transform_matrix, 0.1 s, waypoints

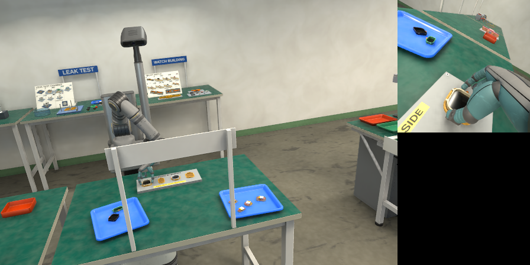R 385 94 29, 36 -2 -93, 0 -100 3, 31, tips 13 9 104, 13 69 106, 5 38 53. Base. Camera 1790 105 777, -92 19 -34, 23 97 -9
matrix: 0.935 0.000 0.356 0.385 0.009 -1.000 -0.024 0.094 0.356 0.025 -0.934 0.029; gripper: 0.031; thumb: 0.013 0.009 0.104; index: 0.013 0.069 0.106; middle: 0.005 0.038 0.053
base: 0.000 0.000 0.000

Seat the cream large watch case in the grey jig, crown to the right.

matrix: 0.933 -0.001 0.360 0.385 0.006 -1.000 -0.020 0.093 0.360 0.021 -0.933 0.037; gripper: 0.036; thumb: 0.013 0.005 0.104; index: 0.013 0.072 0.105
